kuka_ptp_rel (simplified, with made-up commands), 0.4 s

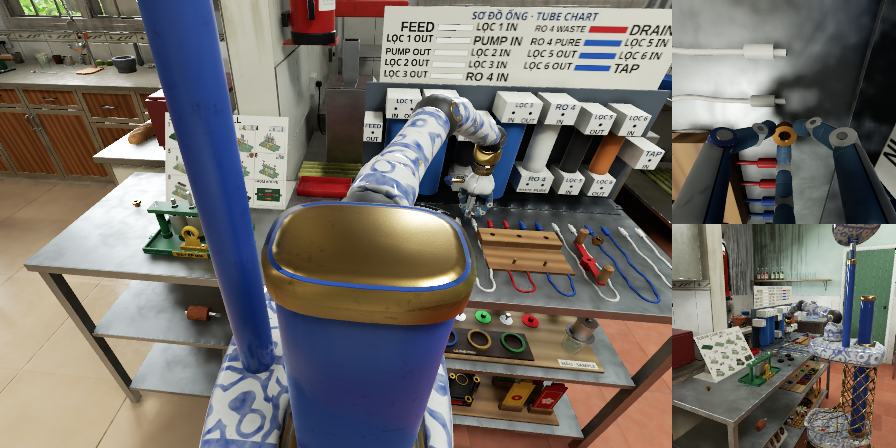R joints 19 74 -30 51 33 62 -17, 591 -329 28, 0 0 -100, 87 -49 0, 22, tips 0 -19 146, 17 10 146, -16 9 146. Torso joints 581. Base. Camera -346 3 649, 80 8 -59, 10 -99 0

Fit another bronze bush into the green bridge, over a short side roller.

PTP_REL {A1 -0.15, A2 -1.34, A3 -0.14, A4 0.49, A5 -0.41, A6 0.86, A7 0.07}
GRIP(6.8)
SET_index({index_x 0.1, index_y 1.1, index_z 1.0})
